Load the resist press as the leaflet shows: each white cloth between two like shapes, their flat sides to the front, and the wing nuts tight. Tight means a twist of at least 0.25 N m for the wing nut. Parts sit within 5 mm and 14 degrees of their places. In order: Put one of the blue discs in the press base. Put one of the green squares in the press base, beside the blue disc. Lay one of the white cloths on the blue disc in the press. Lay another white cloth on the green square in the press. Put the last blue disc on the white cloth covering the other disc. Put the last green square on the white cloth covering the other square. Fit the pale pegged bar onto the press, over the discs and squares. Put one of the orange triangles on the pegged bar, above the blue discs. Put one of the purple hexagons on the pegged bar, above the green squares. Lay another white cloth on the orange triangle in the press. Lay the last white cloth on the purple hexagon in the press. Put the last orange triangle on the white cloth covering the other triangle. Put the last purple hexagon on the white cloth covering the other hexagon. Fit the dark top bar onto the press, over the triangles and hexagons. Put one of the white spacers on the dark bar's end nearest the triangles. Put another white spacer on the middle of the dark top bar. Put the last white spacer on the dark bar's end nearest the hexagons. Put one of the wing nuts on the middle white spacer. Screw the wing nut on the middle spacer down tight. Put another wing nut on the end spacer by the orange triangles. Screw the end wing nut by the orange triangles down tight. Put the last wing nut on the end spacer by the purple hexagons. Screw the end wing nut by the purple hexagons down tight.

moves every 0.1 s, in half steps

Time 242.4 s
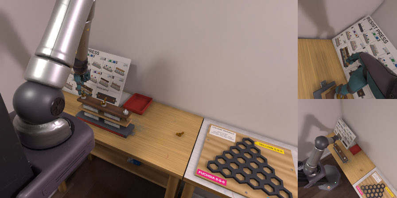C534 R418639471500600500473500596082t520497624i524594626m506594625r490540566l478539559e452512406

R521498512500486500500t497508501
R524498508500486500500t495506501
R524498499500486500500
R525498493502488500500t493502500
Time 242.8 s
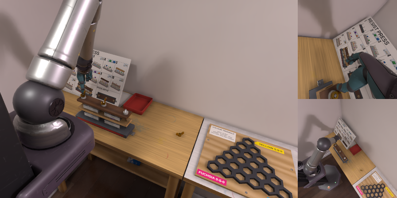C534 R421639473500600500466500594075t519504625i524594626m506594625r490540566l478539559e457513406

R524498485502488500500
R521500482500488502500t493498499
R515500483500490500500t494496499
Rt495494499
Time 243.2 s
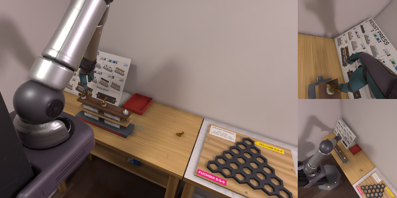C534 R423639471500600500460500592074t513505625i524594626m506594625r490540566l478539559e463514404

Rt497493499
Rt498493499
R503498495t499493499
hold
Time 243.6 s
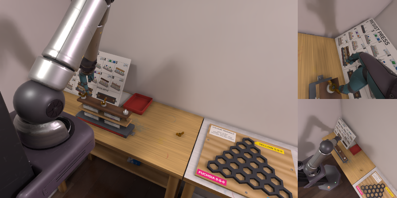C534 R423639471501600500460500592078t512501624i524594626m506594625r490540566l478539559e463514404

Rt501494499
R502498489500496502500t501494499
R502498481500492502500t502494499
R501500473500490500500t502494499
